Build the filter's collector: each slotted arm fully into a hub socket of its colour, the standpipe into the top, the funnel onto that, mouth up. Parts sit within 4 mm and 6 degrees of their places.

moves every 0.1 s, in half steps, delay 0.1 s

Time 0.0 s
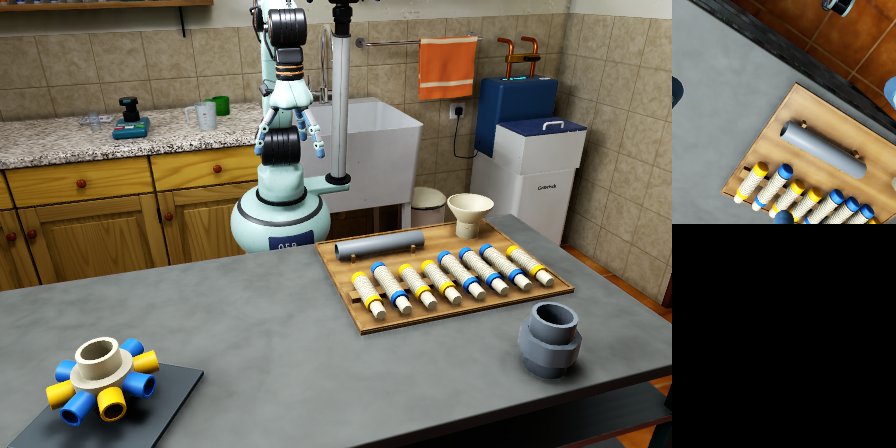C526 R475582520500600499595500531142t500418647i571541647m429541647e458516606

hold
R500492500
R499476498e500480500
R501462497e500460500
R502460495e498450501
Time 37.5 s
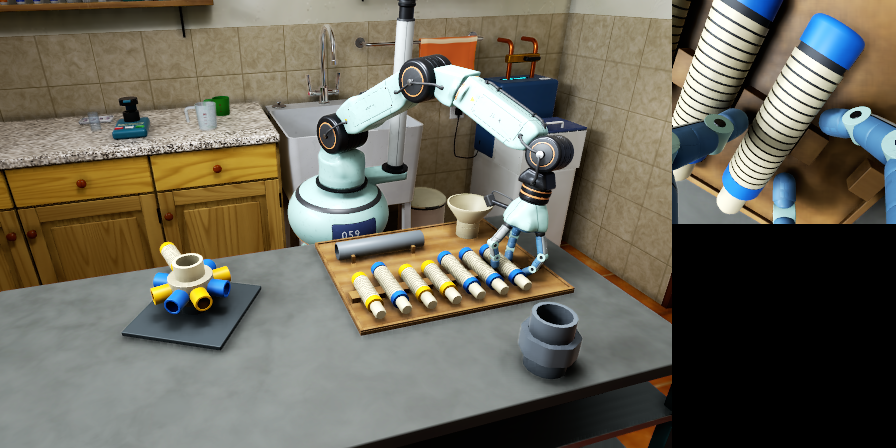C526 R594640481481598495594520526057t500463646i531518647m469518646e553552548

R500502500
hold
hold
R500500500499500503500t500511500i489494500m510494500
R500502500498500505500
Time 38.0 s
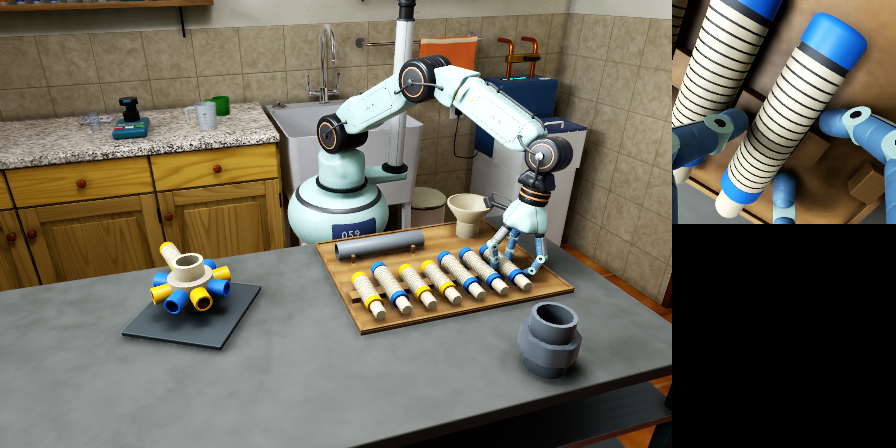C526 R594640481480598494594521526053t500465646i530517647m470518647e554552548

R500502500498500505500t500512500i489494500m510494500
R500502500498500505500t500501499i497498498m502498498
R499504498498500505500t500506497i491494495m508494496
R499502498500500504500t500511494i485490491m515490492
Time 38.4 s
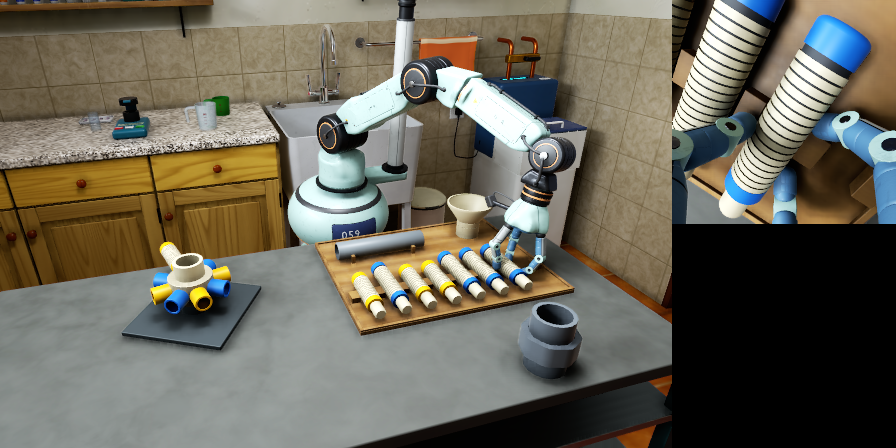C526 R594641481476597493593525525044t500469647i525516647m474516647e555553548

R500488500t500513495i485490493
R496470500t500514495i485489493m514490494
R479438503500502500500i487490495m513489495
R457416506500504500500t500514495m511490495
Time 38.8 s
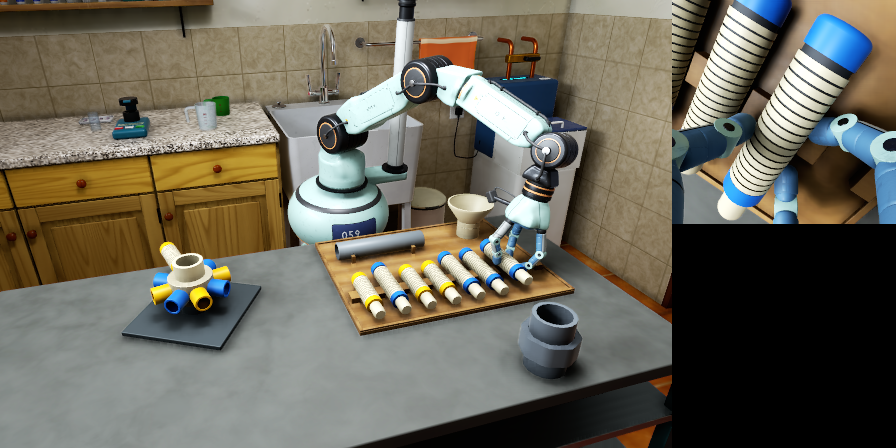C526 R592634481475597493593526525039t500470646i522514645m478515645e553550550

R427426508499506498500m511489495
R399450509501510497500
R382474510501512497500t500514496i486490494m513491494
R376492511502512499500
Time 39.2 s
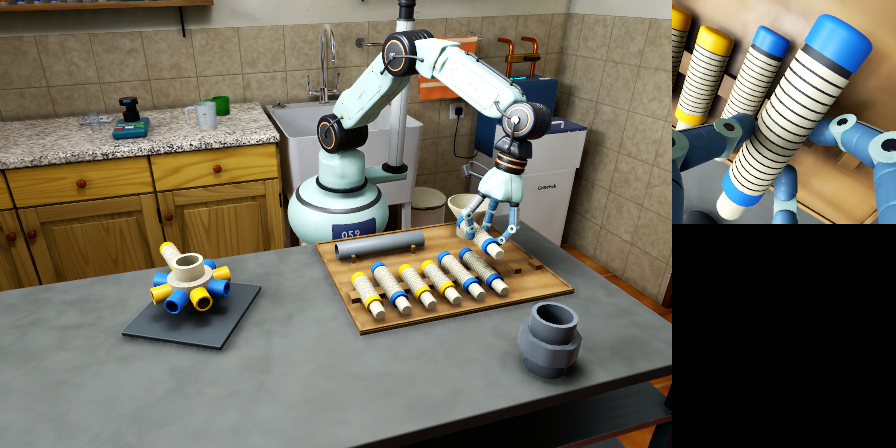C526 R572622483477597494595524519039t500470646i522514646m478514645e540534555

R372500512502512499500
R372500512501512497500
R372498512501512497500
R374498512501512497500
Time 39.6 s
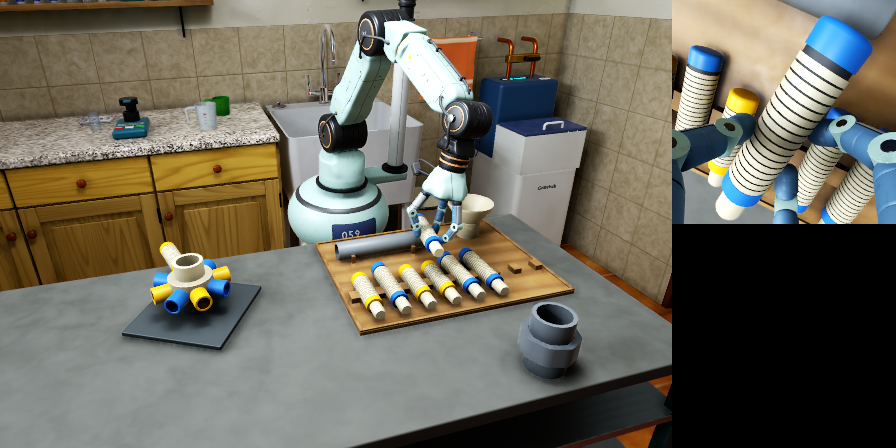C526 R543622485479598497597521510038t500470646i521515646m479514645e525525560

R374500512501512497500
R374500512501512497500
R372498512501512497500
R374498512499512498500
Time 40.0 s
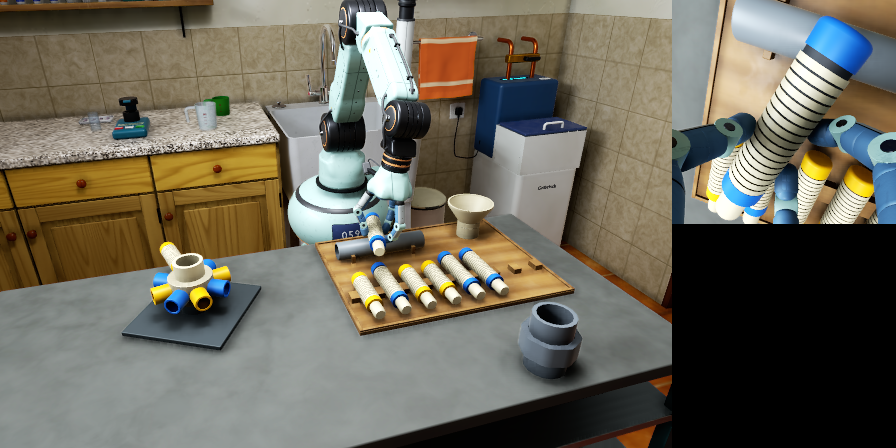C526 R515622488482598499598518501038t500470646i521515646m479514645e513520564

R374500512500512500500
R376500511502512499500
R371500511499512498500t500514495i488489493m511491495
R372500512499512498500
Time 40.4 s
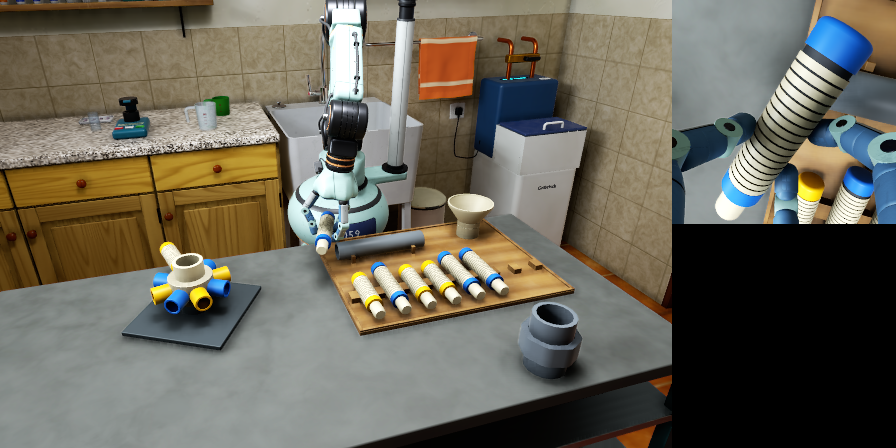C526 R483622490484599501598516491038t500470646i521515646m479514645e503518565

R375498513499514498500
R376500511499512498500
R373500510499512498500
R380500509500512500500
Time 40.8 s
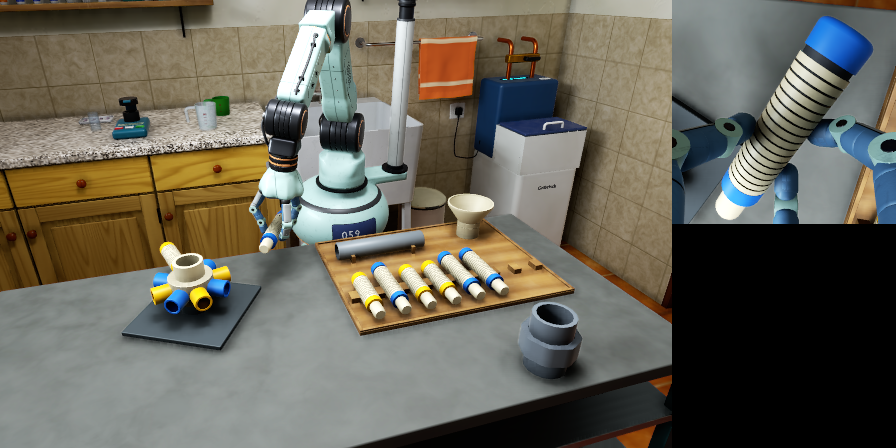C526 R455622492487599502597513482038t500470646i521515645m479514645e493520564

R393500510500510500500
R416500508499508498500
R448498505
R475500502501502502500i489488494m510490495
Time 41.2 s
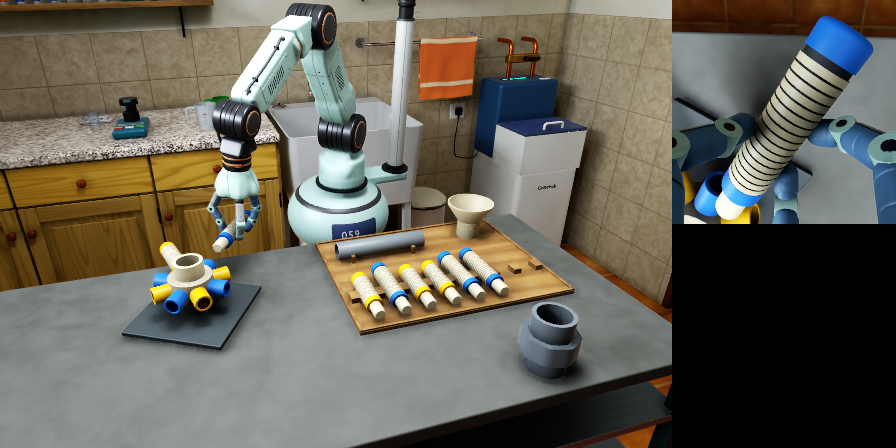C526 R440622494488599502597512477038t500470646i521515645m479514645e484523562

R491500500501502502500
hold
hold
hold
hold
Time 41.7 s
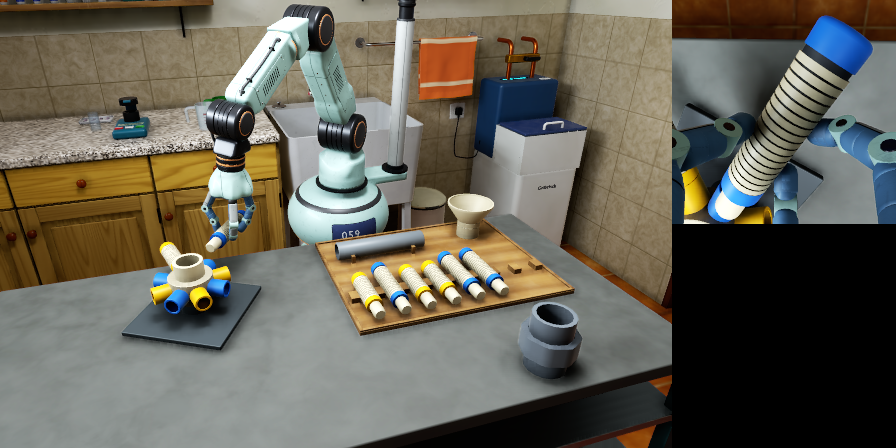C526 R439622494488599502596512476038t500470647i521514645m479514645e484523562

R500510500
R500522500500498500500
R497528499
R496530495500498500500
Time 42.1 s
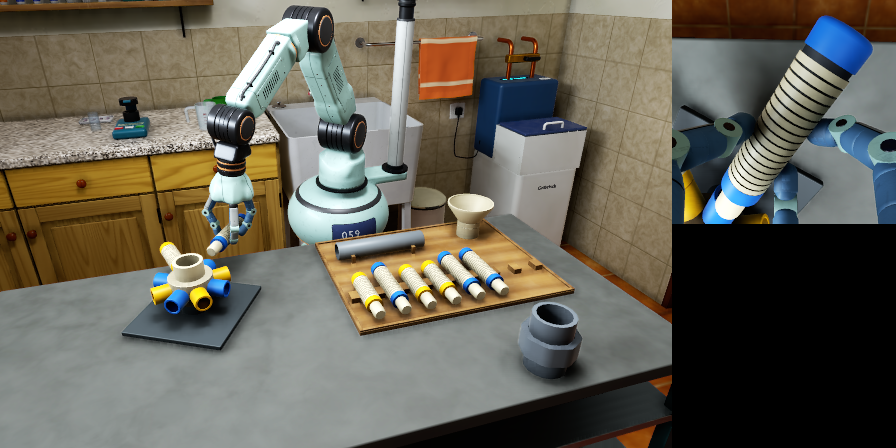C526 R438627494488599502597512477038t500470647i521514645m479514645e483524560

R497526493
R497520493
R498510490
R497504488
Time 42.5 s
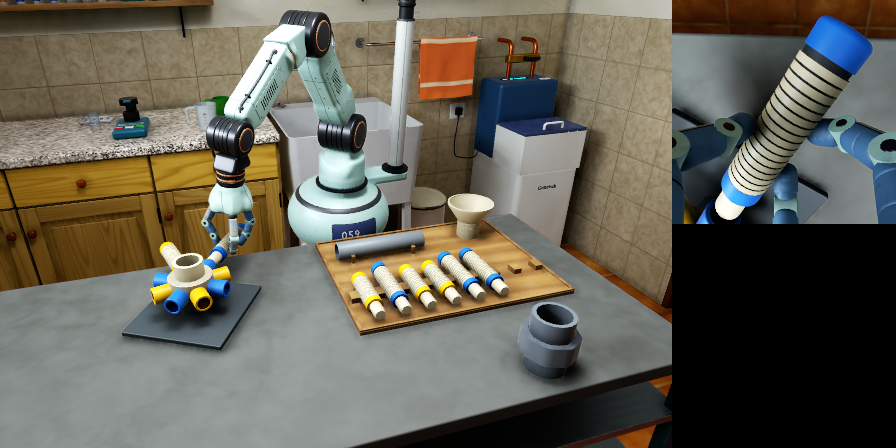C526 R438630492488599502597512478038t500470647i521514645m479514645e482527558

R496500486
R495500485
R494500476
R493500468
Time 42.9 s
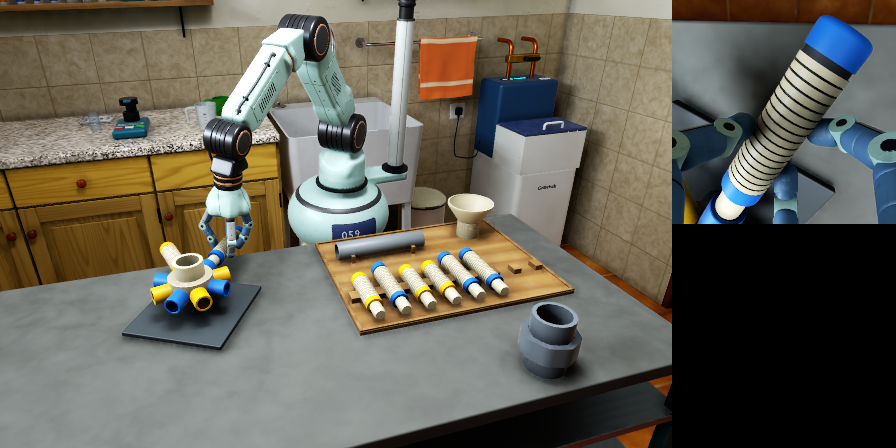C526 R437630488488599503597512477038t500469647i522514646m480514645e481529555

R491500465498498501500i486491493m511491494
R490500463
R493500468
R497500477i489491495m508491496
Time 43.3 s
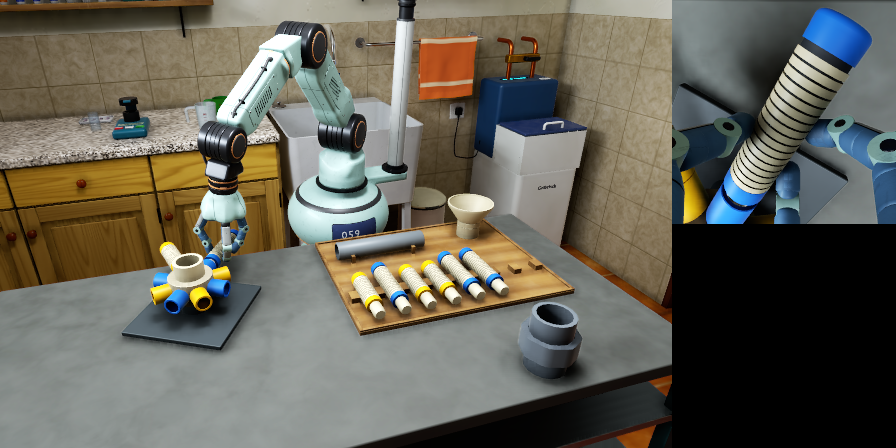C526 R435631483488599503597512478036t500469647i520514645m482514644e479532552

R498498486
hold
hold
R500500496t500511497i493493497m506493497
R502500499t500504499i497498499m502497499
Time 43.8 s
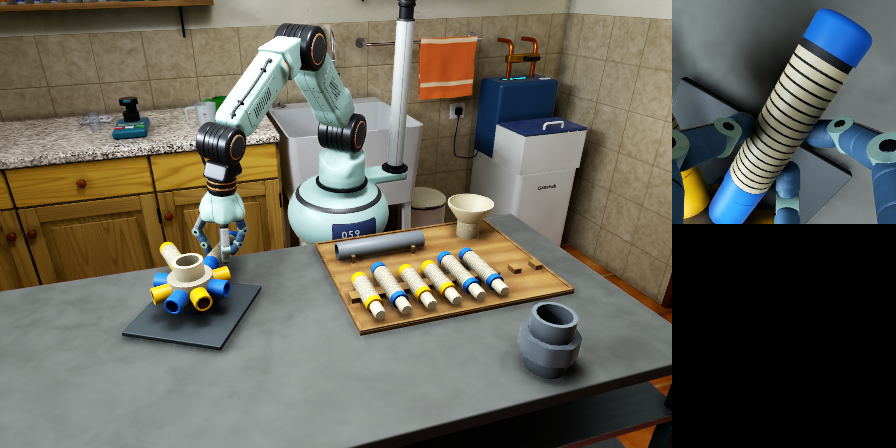C526 R435630483488599502597512477036t500469647i519514645m482514645e479533551

R500500500t500499500i501501500m499501500
R500498500t500497500i503502500m498502500
R504484498t500496500i505502500m496503500
R508468499t500494500i510504501m490504501
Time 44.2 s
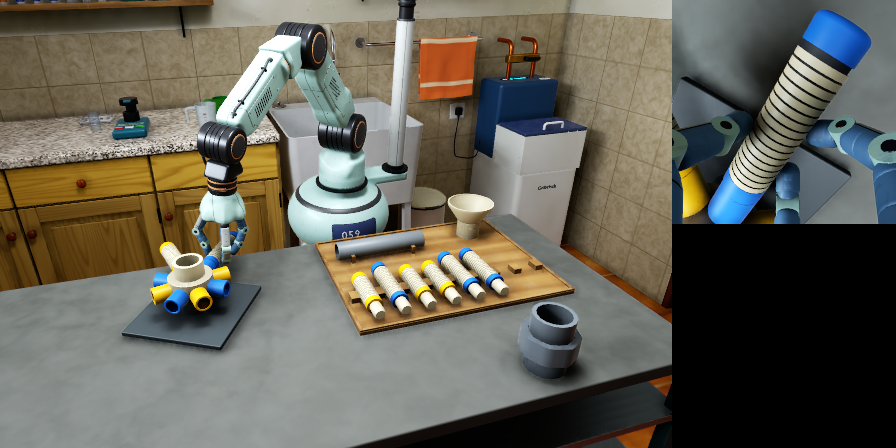C526 R436630483488599502597513478041t500466647i521515645m480515645e480532552

R526458499503498501500t500497499i509503501m490503501
R548456499503496501500t500500499i507502501
R577470497500492500500m496500501
R603490496500490500500m498500501
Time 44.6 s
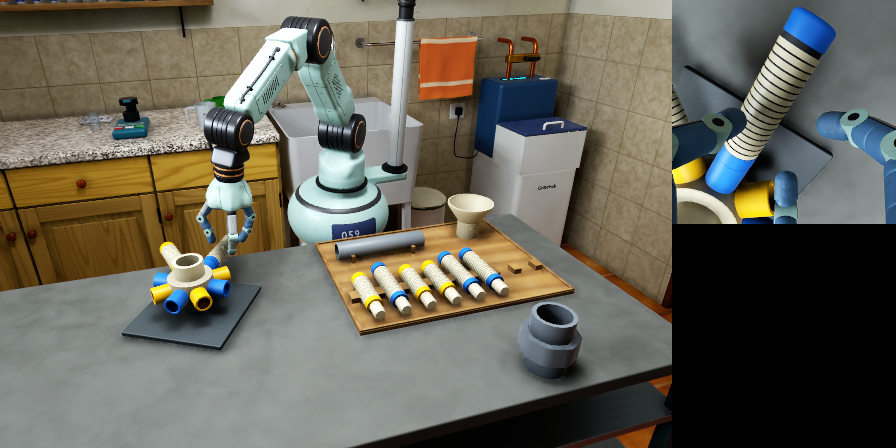C526 R444621482487599502597513480055t500463646i530518646m471518646e486527556

R622498494501488502500
R630500493501488502500m499500500
R635500493501488502500
R634502496500486500500
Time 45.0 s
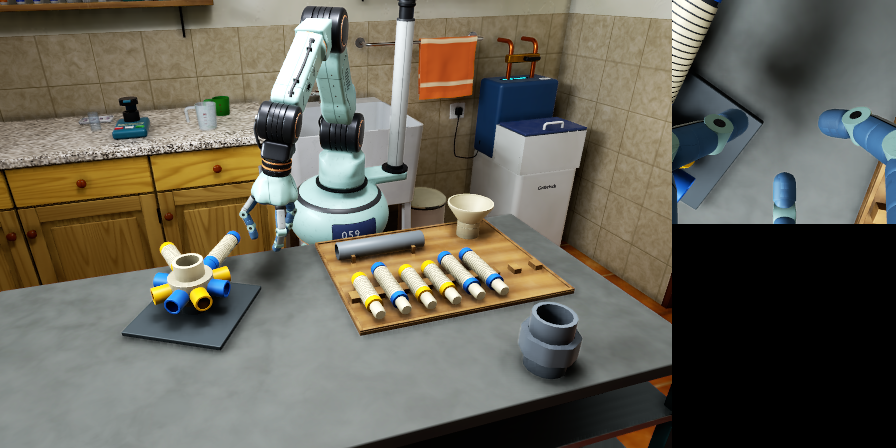C526 R471621481485599501598515489056t500463646i531518646m469518647e498523558

R634504496500486500500
R633506494500486500500
R633508494500488500500
R633512494500488500500
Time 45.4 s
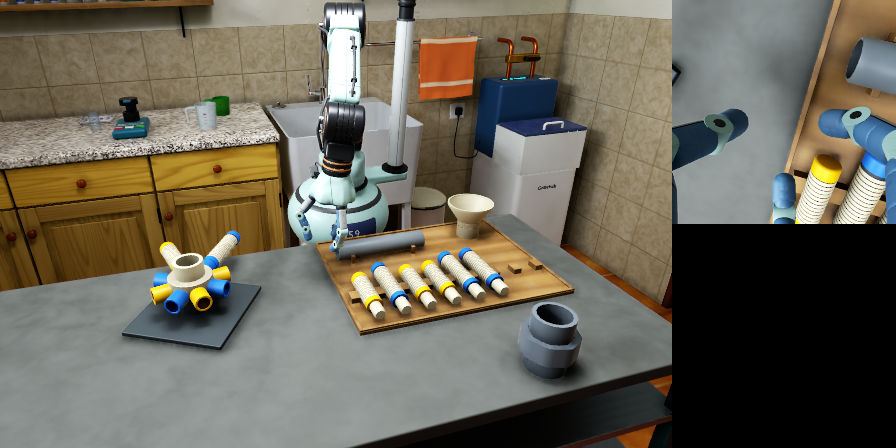C526 R504622480483599499599517500056t500463646i531518646m469518646e509522559

R633512494501486502500
R635512493501486502500
R633512494500488500500
R631514495500488500500
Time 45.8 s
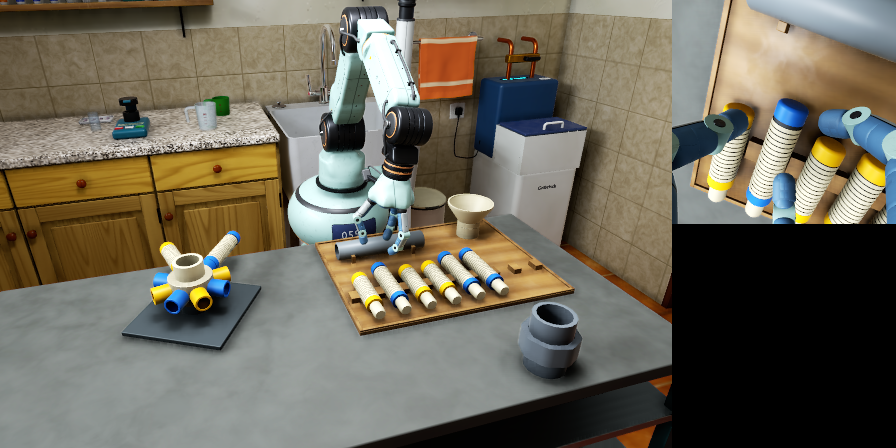C526 R533624480482598498598518510056t500463646i531518646m469518646e521526556

R633514494498486501500
R632512492498486501500
R630512493499488498500
R627514495500488500500
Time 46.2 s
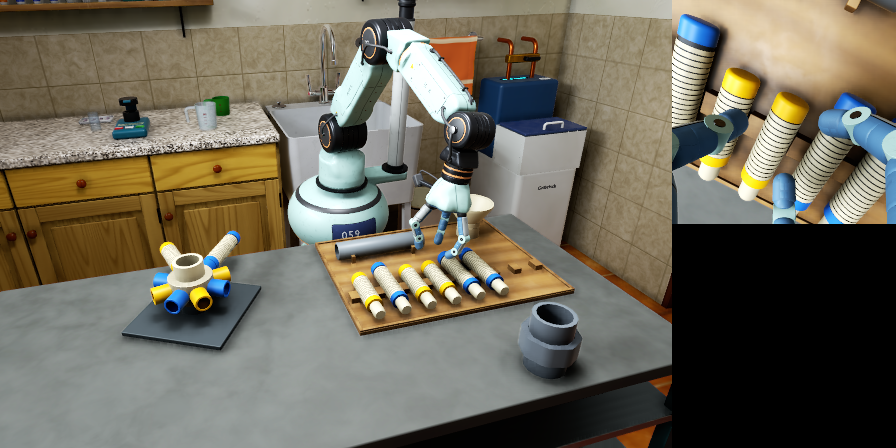C526 R563627479481598495596520520056t500463646i531518646m469518646e535535552

R609512496500488500500
R588510496500490500500
R554506498
R525504498499498498500
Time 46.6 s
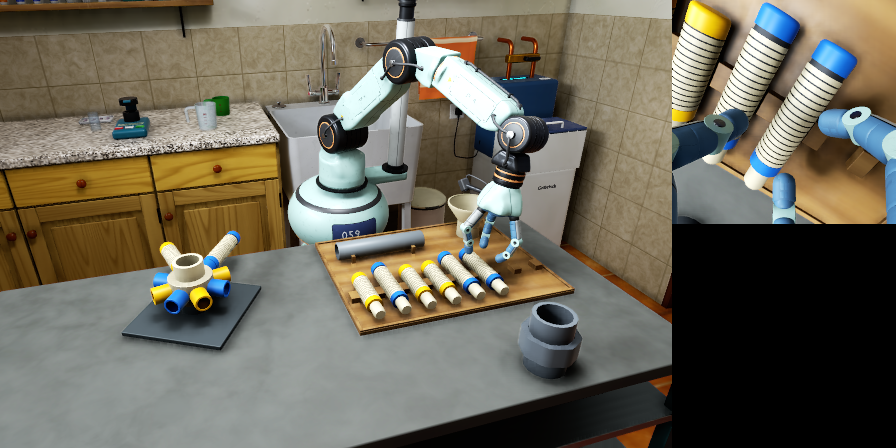C526 R582629478480598494594521526056t500464646i531518646m469518646e546544550

R510500498
R502500499
hold
hold
R496510500
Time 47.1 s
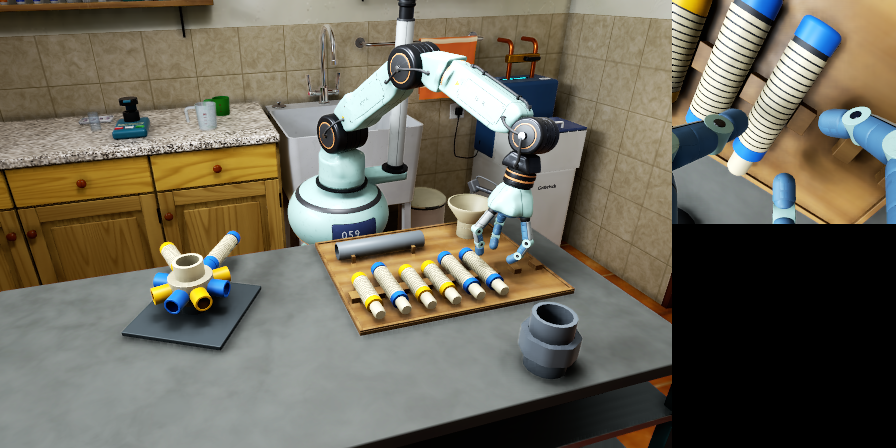C526 R584629478481598494594520526056t500464646i531518646m469518646e546544549

R493522499
R490532498
R491536495
R492534497
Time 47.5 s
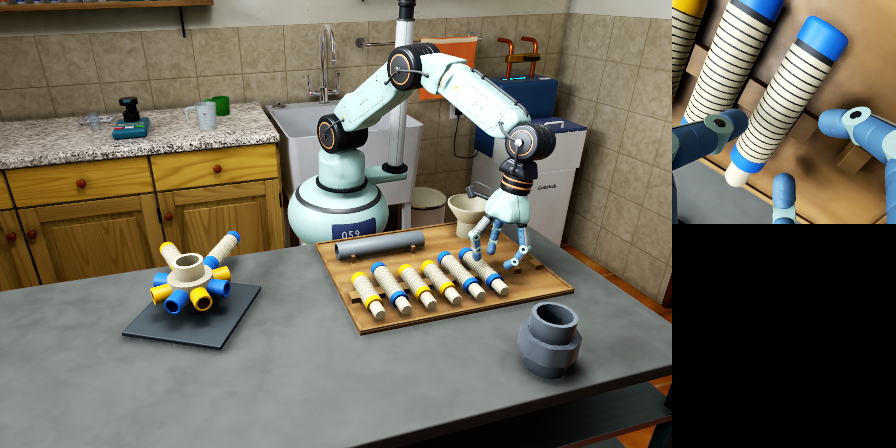C526 R582635478481598494594520526056t500464646i531518646m469518646e546546548

R495528498
R496518500
R498510501
R500504500
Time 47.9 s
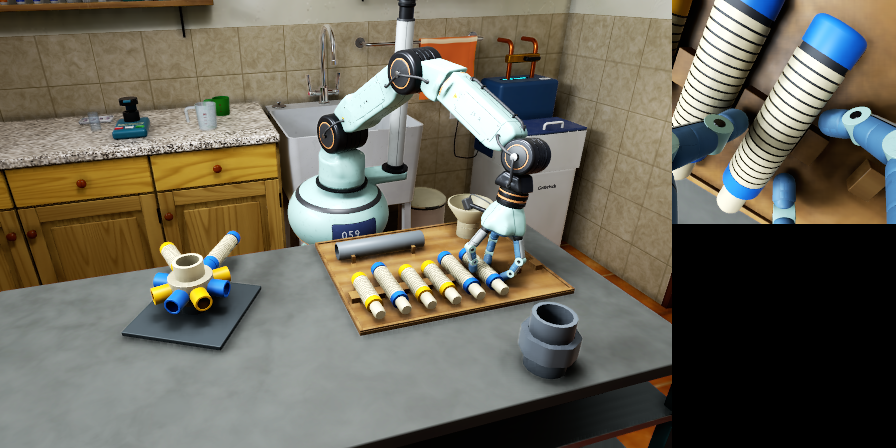C526 R581640477481598494594520526056t500464646i531518646m469518646e546547547

R500502500
hold
hold
R500500500499500503500t500505500i496497500m505497500
R497502499498500505500t500511500i490494500m510494500
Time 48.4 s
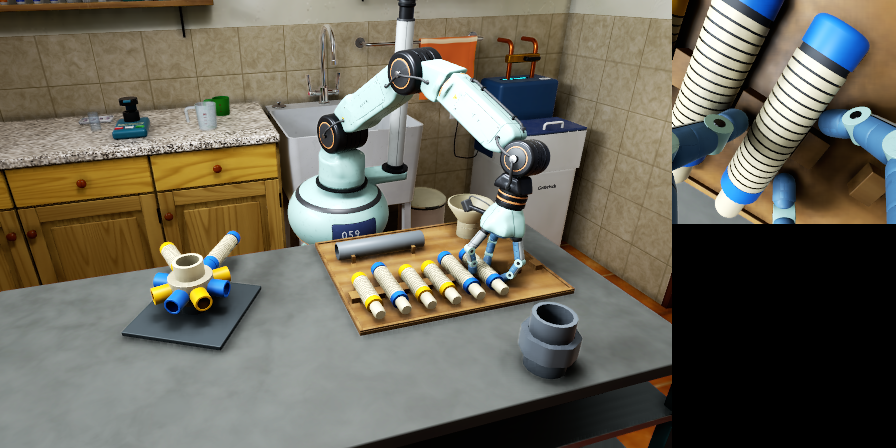C526 R581640477481598494594520526056t500464646i531518646m469518646e547547547

R500502500499500507500t500511500m510494500
R500502500498500505500t500502500i496498500m504498500
R500502500498500505500t500503498i495496497m505497497
Rt500508496i489493494m511493494
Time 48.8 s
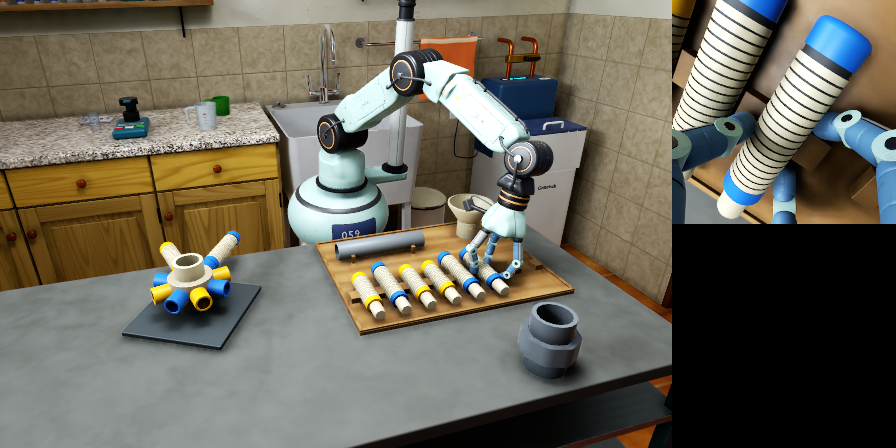C526 R581641477476597492593525526045t500468647i526516647m474516647e548548547

R499490498499502503500t500513495i485491493m515491493
R495470498501504502500i487491494m511492495
R479436498500516500500t500514496i486490494m511492496
R460408498500532500500t500513496i488491495m512491495
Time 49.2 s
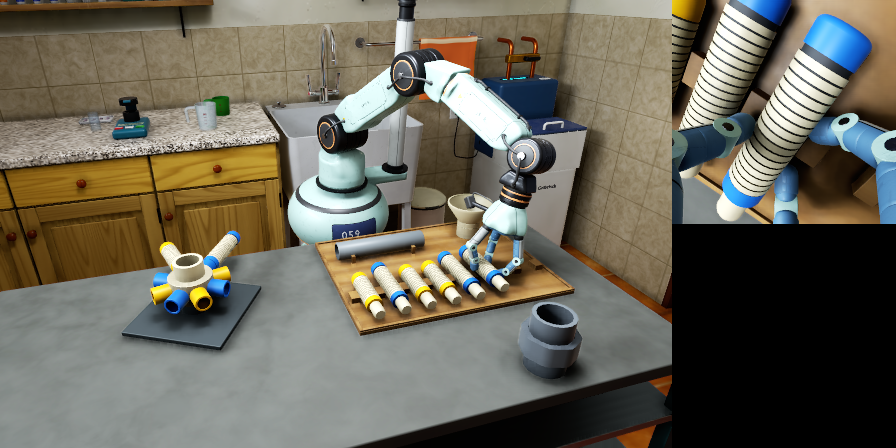C526 R579634477475597494594526521039t500470646i522514645m479515645e546546548

R429392496501556502500
R401396493501576502500
R382408491501590502500
R373428490502594504500
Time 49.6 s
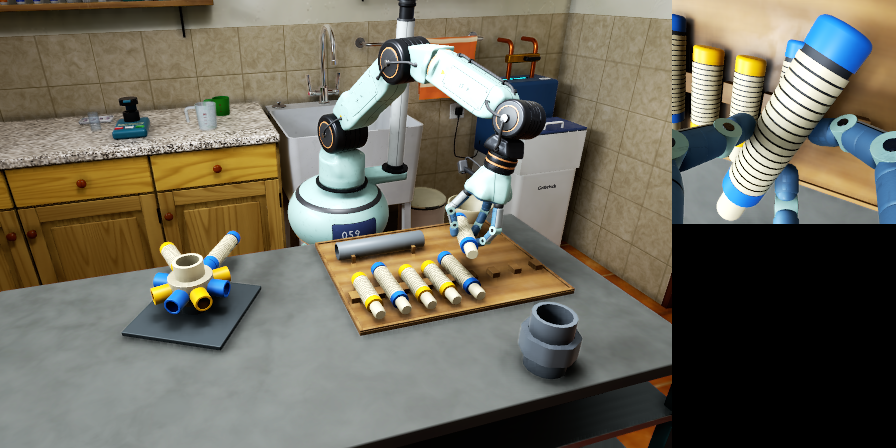C526 R559612476475596507592526470038t500470646i521514645m479515645e535539548

R369458490502598504500
R370484492503598503500
R372498493503598503500
R372500493501598502500
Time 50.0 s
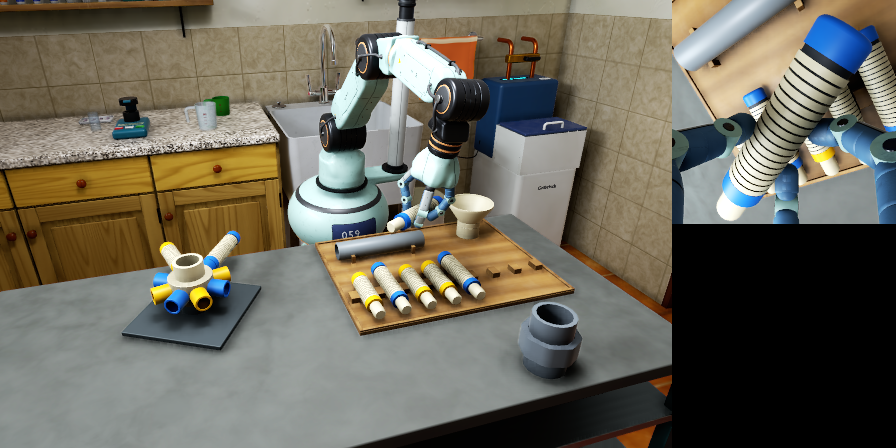C526 R531606474486596525546528416038t500470646i521514645m479515645e520538543

R370500494501596502500
R370500494503596501500
R370500494503598501500
R371500495503596501500
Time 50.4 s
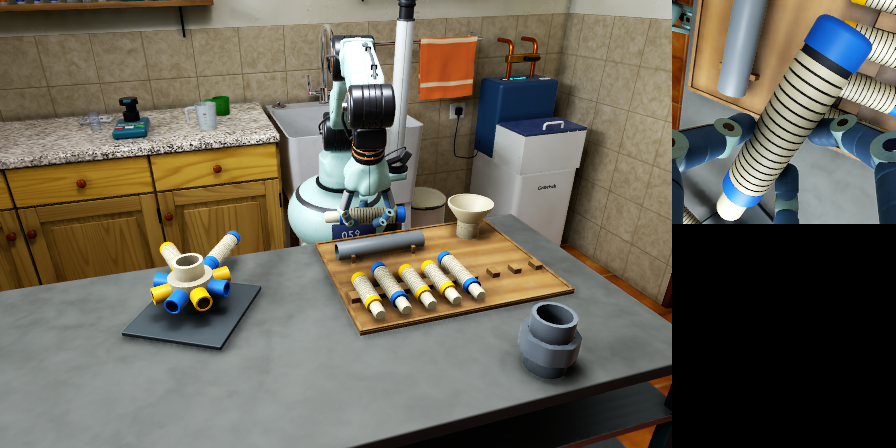C526 R503606472507595529477530407038t500470646i521514645m479515645e502539541

R372500497503594501500
R374500496500596500500
R373500495500598500500
R370500498500598500500
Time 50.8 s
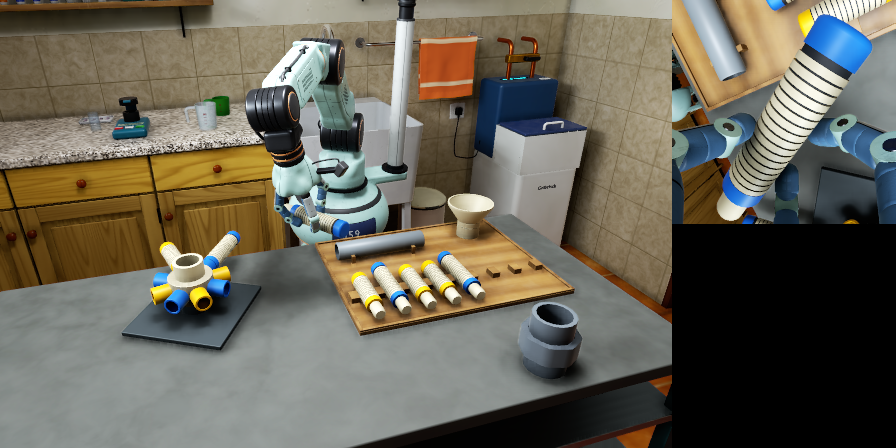C526 R475606471526595518421532448038t500470646i521514645m479515645e485540542

R374502496500596500500
R377500497500596500500
R375500498500596500500
R375500498498596501500
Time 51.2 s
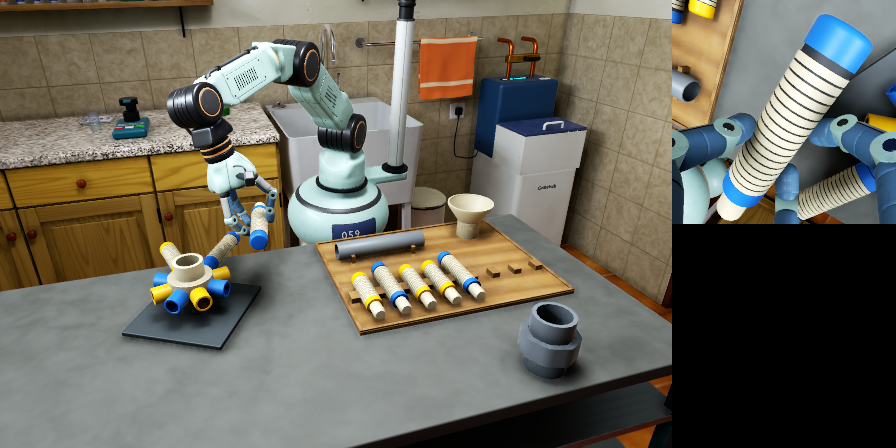C526 R450606469532595498406532506038t500470646i521514645m479515645e470541547

R374500496498598501500
R376500496498596501500
R376502496498598501500
R378502495498598501500
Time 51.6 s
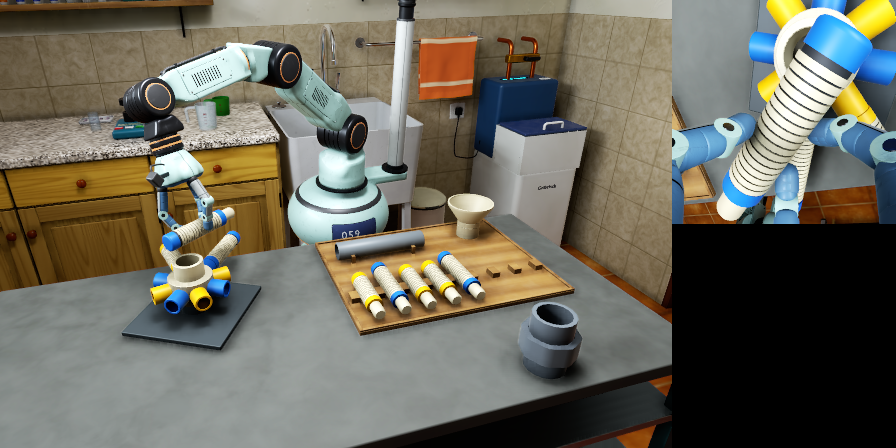C526 R422606468523594476435533568038t500470646i521514645m479515645e460543551

R382508495498596501500
R384522494499592503500
R399552494499580503500
R418576492497566503500
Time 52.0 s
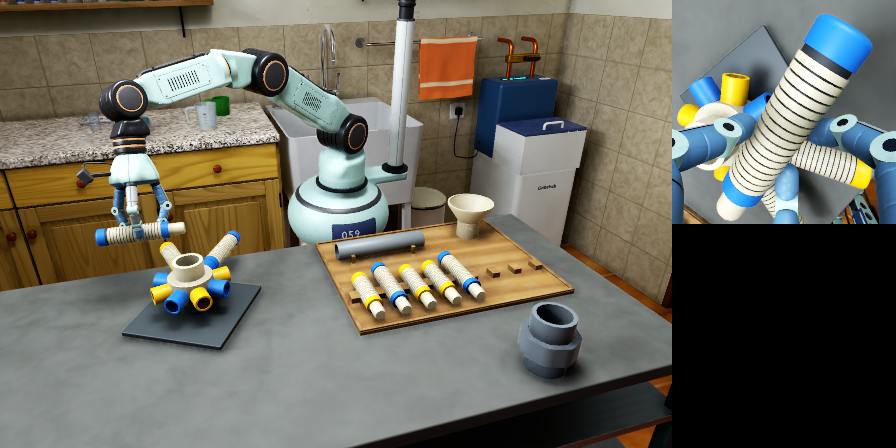C526 R395609466502594466496534594038t500470646i521514645m479515645e452550551

R447568495499544503500
R477542497499520503500
R495518498
R502506499501500502500
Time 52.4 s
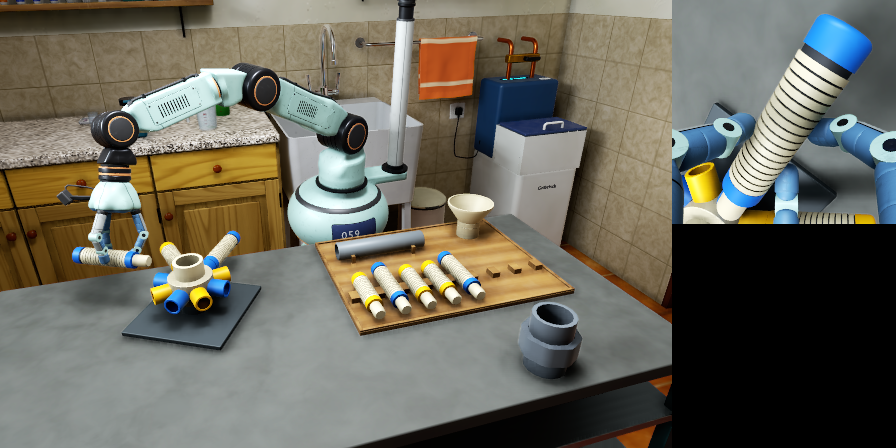C526 R385622465492593465522536591038t500470646i521514645m479515645e450555550

R502502499
hold
R500502500
R502510499500502500500
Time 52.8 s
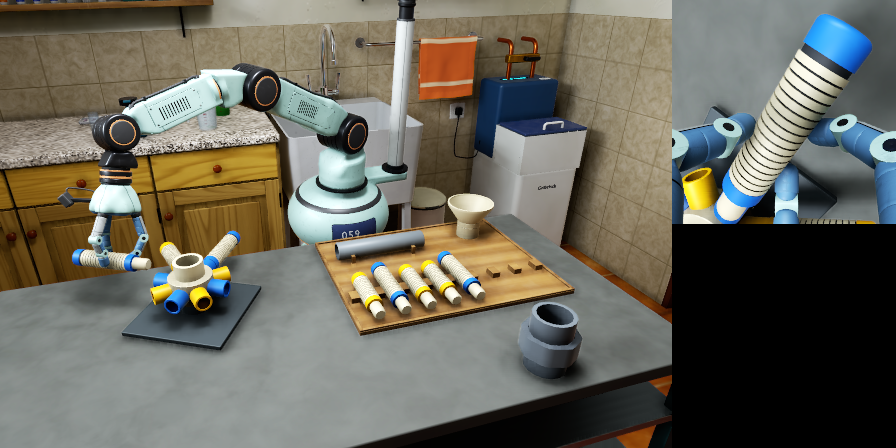C526 R385622465492594466521535591038t500470646i521514645m479515645e450555550

R502522499
R501530497
R503532497500502500500
R507526497
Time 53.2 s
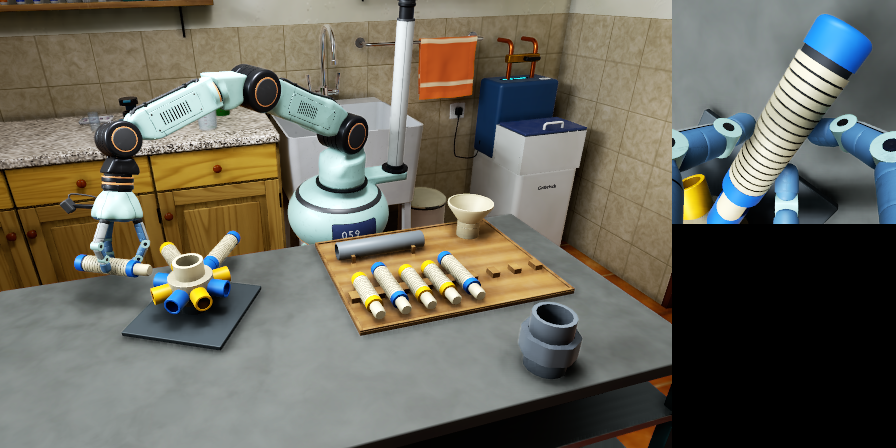C526 R385627465491594466522535591038t500470646i521514645m479515645e450556549

R510518498
R510510498501500502500
R512504497
R514500496
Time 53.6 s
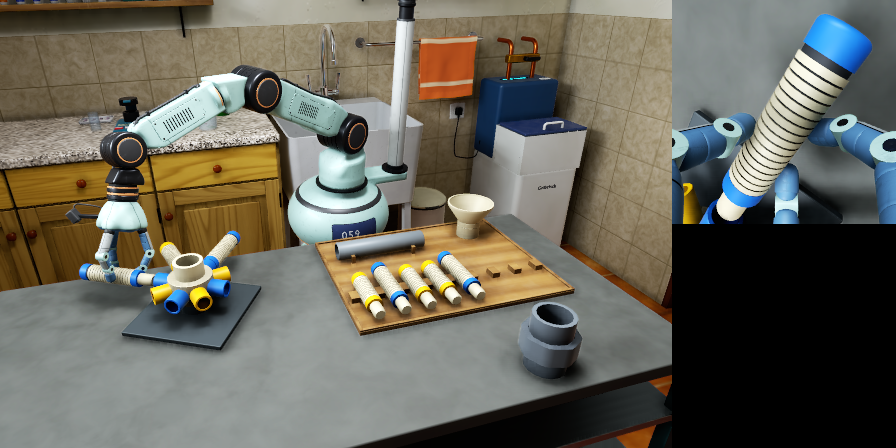C526 R388631464490594466523535591038t500470646i521514645m479515645e451555548

R517500495
R525498493
R532498493
R535500491
